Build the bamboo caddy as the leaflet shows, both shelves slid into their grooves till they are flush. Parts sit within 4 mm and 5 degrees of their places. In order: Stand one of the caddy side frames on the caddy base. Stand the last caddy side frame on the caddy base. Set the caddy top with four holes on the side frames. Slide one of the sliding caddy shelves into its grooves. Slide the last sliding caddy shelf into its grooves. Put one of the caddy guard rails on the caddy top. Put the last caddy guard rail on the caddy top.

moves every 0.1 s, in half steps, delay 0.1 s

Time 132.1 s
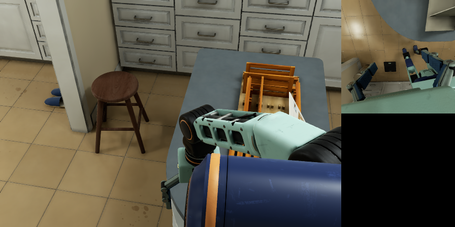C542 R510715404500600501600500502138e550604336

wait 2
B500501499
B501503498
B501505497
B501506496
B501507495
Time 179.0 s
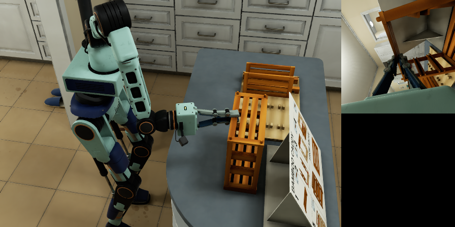C542 R543724494600498504502600499014e454642513

hold
hold
R481498504
R457498510
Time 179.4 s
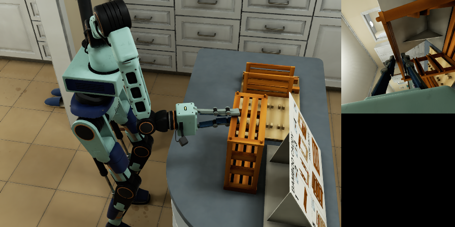C542 R542723494600498504502600499024e454642513

R434500516
R426500527501496503500
R453494555500476514500
R488490581498456525500
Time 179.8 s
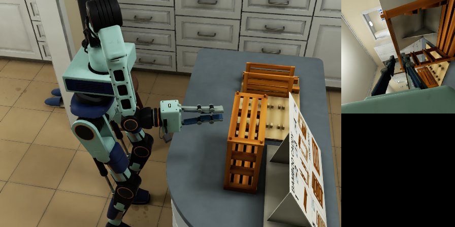C542 R528723501599503510497600499024e448637516

R516490591497448529500
R531490589498446532500
R539492589495446535500
R543494590491448535500
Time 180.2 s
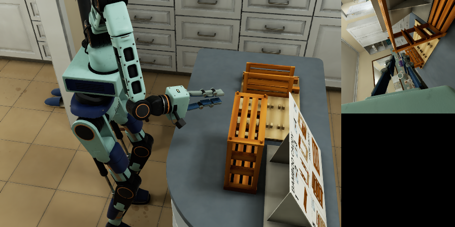C542 R532721518588523542478597493024e452629524

R545496591487452537500
R546502592482454536500
R547506590475458536500
R551512588470462537500
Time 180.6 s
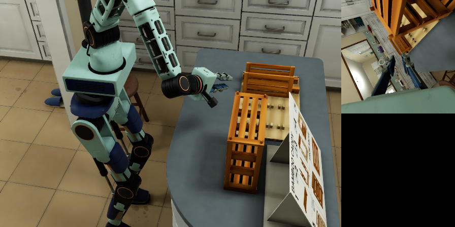C542 R544721540553554566457584467024e465622541

R557514587463466533500
R565520585456470528500
R573522581451474522500
R578524577447478515500
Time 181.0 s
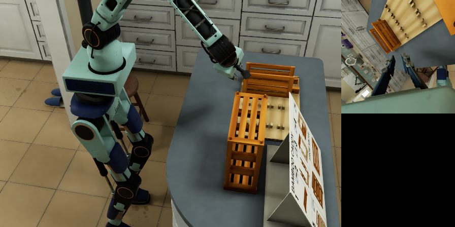C542 R558725559523582553452557433024e476621557

R583526578443480505500
R586526580443480498500
R585526582444478491500
R583526581447478486500
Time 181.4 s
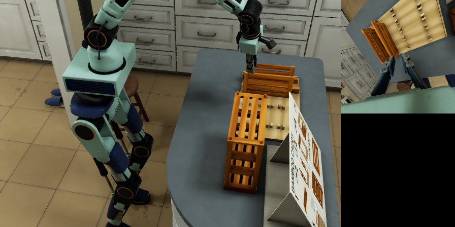C542 R577731577518597517465523409024e487624578

R569532569458480484500
R556538550469484486500
R536540525481492492500
R519536511491496496500
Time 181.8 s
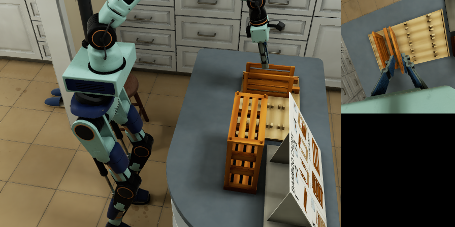C542 R590738589526597496477502403024e494631593

R506524499
hold
hold
hold
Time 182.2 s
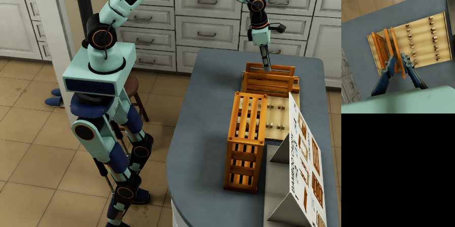C542 R591741589526596495478501402024e495632594

R504520498
R509538497
R511546498
R511542498
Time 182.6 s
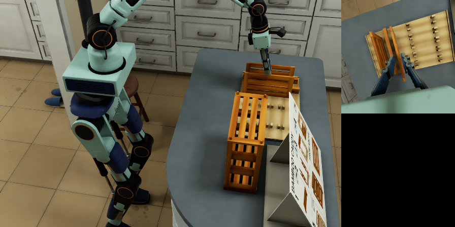C542 R592746589526596495478501402024e497634594

R508532498
R507524497
R504518498
R503510499500502500476
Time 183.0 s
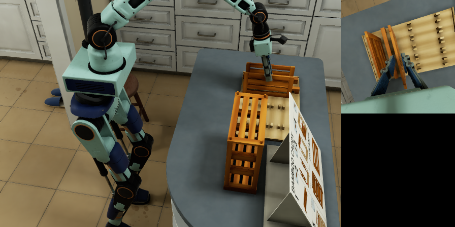C542 R594753588526596495478501402024e501639594

R502504501
R500502500500500500500
R500500500
hold
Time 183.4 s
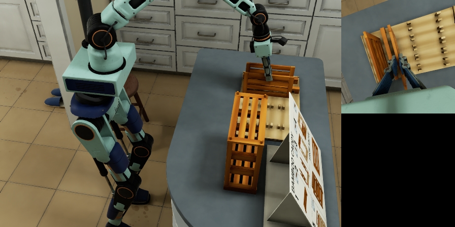C542 R594754588526596495478501403008e501640594

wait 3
R500480500
R500456500
R497432498
R490420493497496501500
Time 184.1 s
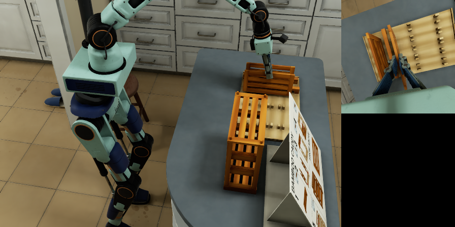C542 R594750588526596495477501403007e500638594

R459422475487480498500
R425434457475466498500
R405450445470460499500
R397464438468456500500
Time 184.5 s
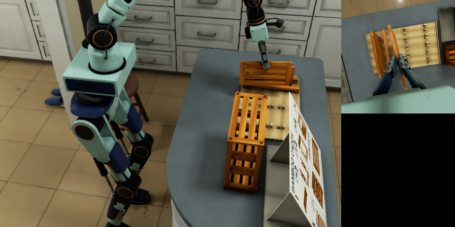C542 R585734583529595489491492401007e488625593

R400480434468454500500
R404490432468452500500
R411504432470448501500
R419518431470448501500
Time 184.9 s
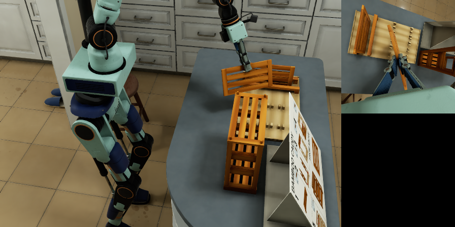C542 R561728567538590478530465411007e464610589

R426530428473448501500
R431534431478446500500
R431536427483450500500
R431536424486454500500
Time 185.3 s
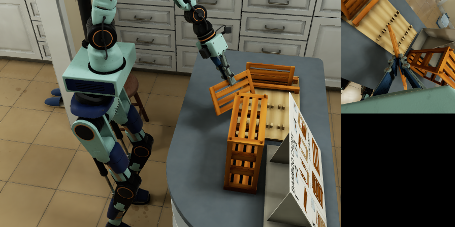C542 R545735552549585479561450438007e458608583

R437532426491462499500
R440530428494466498500e508506450
R438530424497468498500e520512449
R435532422499470497500e527518439
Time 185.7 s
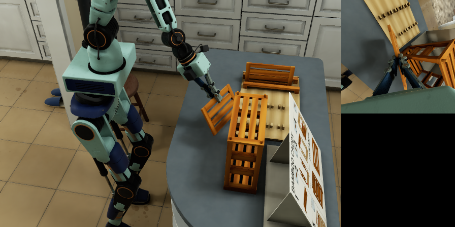C542 R533741537555583487573445460007e458608574

R435532417498474492500e534528429
R439534420498476484500
R447530432496480478500
R458526445493484471500
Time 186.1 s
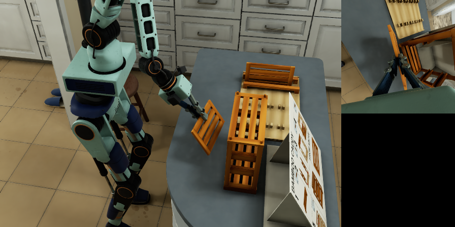C542 R517749518564577500575438478007e467617552

R469524457491488463500
R476522464492490458500
R481518470493490454500
R485516475492492448500
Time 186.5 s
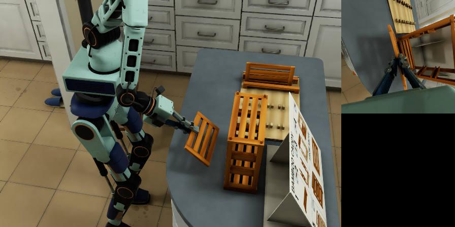C542 R511754509580560503560421487007e470630534

R490516479491494446500
R493516478491494443500
R499514480492496448500e452630417
R507512483495496458500e440598440
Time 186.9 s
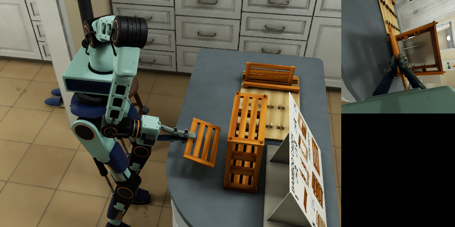C542 R508758503598518506518402497007e461664504

R518506488496498473500e441558462
R521502487497500483500e457532478
R516500494e480514491
hold
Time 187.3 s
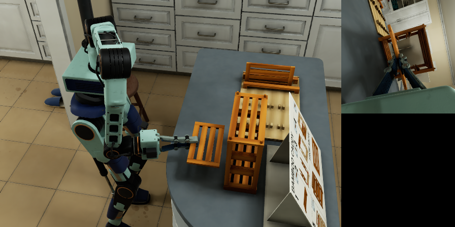C542 R511759500600499507499400500007e452672498

hold
hold
R509500497499498497500
R518498495499496497500
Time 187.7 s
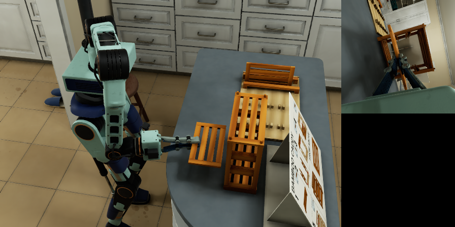C542 R512759500600499507499400500007e452673498

R521498495
R518498495
R512500493
R507500493
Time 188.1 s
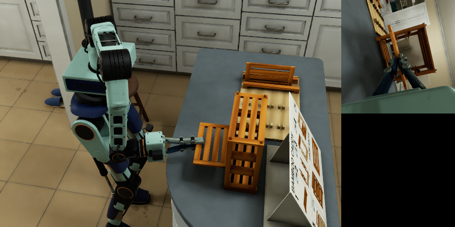C542 R516759499600498508498400500007e454673498

R509500497500502500500
R516500498500504500500
R526500501500506500500
R537500499500506500500
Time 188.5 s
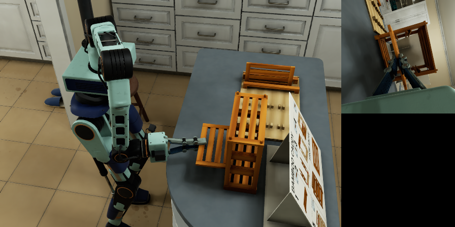C542 R518759498600498507498400500007e454673499

R547500495
R549500492
R531500494
R509500497
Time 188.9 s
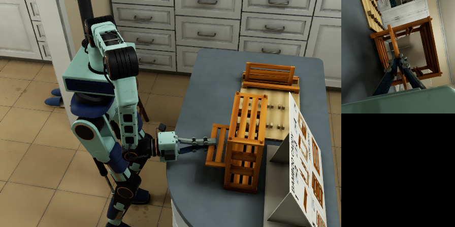C542 R529759497600498504498400500007e459673500

hold
hold
hold
R525500495
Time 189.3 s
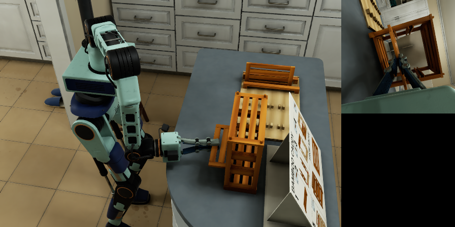C542 R529759497600498504498400500007e459673500

R548500489
R556500489502500501500
R548500489
R536498493
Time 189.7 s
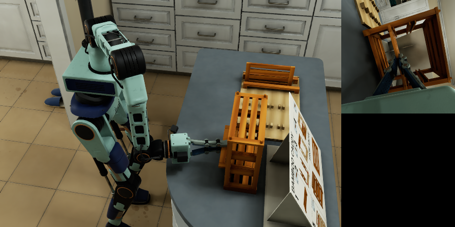C542 R540759495600498504498400500007e464673502

R522500496
R509500497
R504500498
R503500499
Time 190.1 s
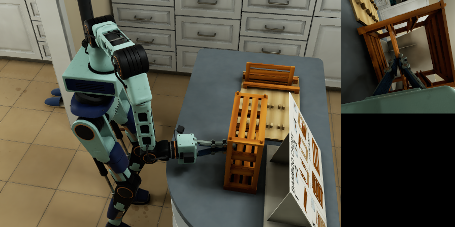C542 R543759494600498504498400500007e465673502

hold
hold
R500500500500500500516
hold
hold
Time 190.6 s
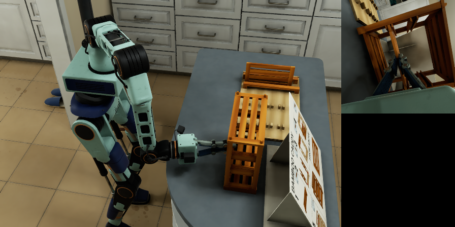C542 R543759494600498504498400500010e465673502

hold
hold
hold
R481500504
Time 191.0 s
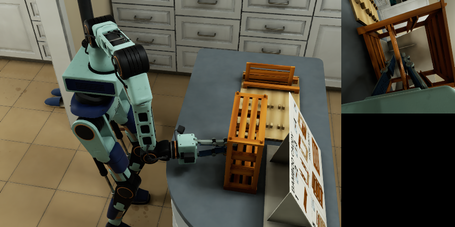C542 R543759494600498504498400500023e465673502

R458500508
R435500514
R429500527498498503500
R456498562488492514500
